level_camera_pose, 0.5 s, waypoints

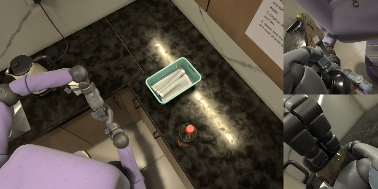R -312 995 332, -94 5 34, 34 1 94, 17, tips 17 18 105, 26 51 105, 7 51 105. L -283 942 320, 0 100 1, -54 -1 84, 46, tips 18 -8 106, 26 -70 107, 7 -70 107. Camera 1108, -8 92 38, 100 8 0
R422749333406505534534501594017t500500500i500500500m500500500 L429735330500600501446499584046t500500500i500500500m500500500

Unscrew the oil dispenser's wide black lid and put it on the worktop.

R422749333406506534535501594002t501519496i500484493m500494499 L429735331501600501401501514031t503462490i500527491m500516497
